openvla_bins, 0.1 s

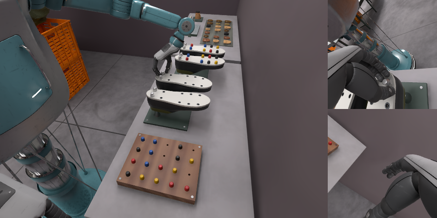R -194 190 308, 1 73 68, 94 22 -26, 96, tips 15 -12 123, 21 106 124, 4 106 125. L -5 -177 875, 1 74 68, 91 -28 29, 21, tips 16 -28 125, 24 -64 125, 6 -64 125. Base. Camera 586, -1 -73 -68

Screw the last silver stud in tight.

128 128 128 128 128 128 255 128 128 128 128 128 128 128 128 128 128 127 127 129 115 117 61 128 127 128 128 128 128 128 128 128 128 128 128
